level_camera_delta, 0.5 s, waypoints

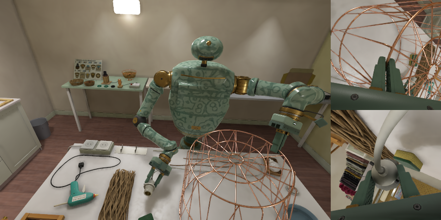R -48 711 484, -47 41 -78, 78 60 -16, 38. L 416 397 418, -29 87 -41, -88 -41 -25, 4. Base. Camera 794, 2 51 86, 100 -3 0

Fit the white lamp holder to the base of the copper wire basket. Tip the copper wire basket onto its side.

R504467463491460509462 L519448518495509519496
